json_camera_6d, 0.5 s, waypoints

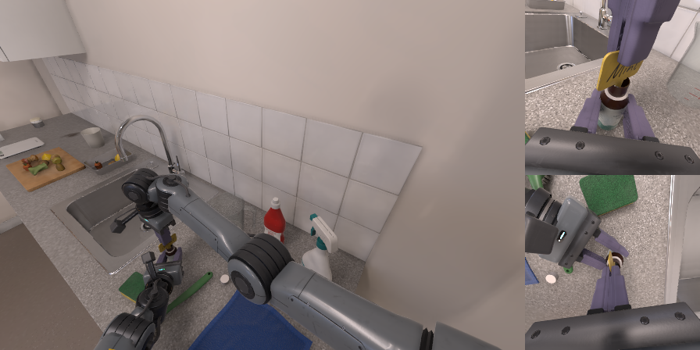R -295 193 669, 0 80 60, -84 -33 44, 1. L -295 258 725, -15 -28 95, 99 -9 13, 34. Base. Camera 694, 0 -80 -60
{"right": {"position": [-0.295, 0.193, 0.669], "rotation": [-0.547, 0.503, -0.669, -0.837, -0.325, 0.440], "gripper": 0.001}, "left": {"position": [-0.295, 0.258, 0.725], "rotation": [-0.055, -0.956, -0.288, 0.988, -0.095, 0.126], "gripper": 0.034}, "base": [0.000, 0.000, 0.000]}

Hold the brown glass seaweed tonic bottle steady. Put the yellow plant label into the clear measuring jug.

{"right": {"position": [-0.296, 0.183, 0.662], "rotation": [-0.548, 0.504, -0.667, -0.836, -0.328, 0.439], "gripper": 0.000}, "left": {"position": [-0.294, 0.272, 0.732], "rotation": [-0.058, -0.965, -0.254, 0.988, -0.092, 0.124], "gripper": 0.000}, "base": [0.000, 0.000, 0.000]}
